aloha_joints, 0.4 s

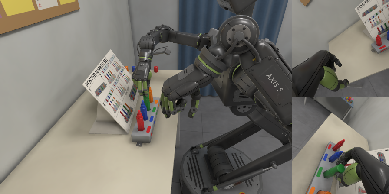R joints 100 25 -86 102 95 -58 9, 437 50 145, 0 2 -100, 35 94 1, 19, tips 15 30 124, 24 62 125, 6 64 125, -10 43 56, -22 42 51. L joints 130 88 -79 108 98 -103 18, 340 431 300, 0 0 -100, -100 9 0, 27, tips 15 -17 125, 15 -75 125, 6 -44 74, -10 -41 66, -21 -39 59. Torso joints 276. Base. Camera 399 817 599, 5 -85 -53, -100 0 -8
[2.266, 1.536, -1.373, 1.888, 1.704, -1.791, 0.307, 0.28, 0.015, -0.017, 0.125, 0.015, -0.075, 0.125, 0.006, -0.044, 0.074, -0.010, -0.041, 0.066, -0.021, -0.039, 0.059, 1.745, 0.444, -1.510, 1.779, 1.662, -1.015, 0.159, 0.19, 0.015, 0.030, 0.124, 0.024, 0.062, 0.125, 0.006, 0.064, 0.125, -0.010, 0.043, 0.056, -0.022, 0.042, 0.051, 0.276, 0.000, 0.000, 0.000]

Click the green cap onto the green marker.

[2.266, 1.535, -1.373, 1.889, 1.704, -1.791, 0.308, 0.28, 0.015, -0.017, 0.125, 0.015, -0.076, 0.125, 0.006, -0.044, 0.074, -0.010, -0.041, 0.065, -0.021, -0.039, 0.059, 1.753, 0.444, -1.501, 1.775, 1.672, -1.023, 0.157, 0.04, 0.020, 0.064, 0.109, 0.021, 0.044, 0.118, 0.005, 0.048, 0.117, -0.010, 0.043, 0.056, -0.021, 0.042, 0.051, 0.276, 0.000, 0.000, 0.000]
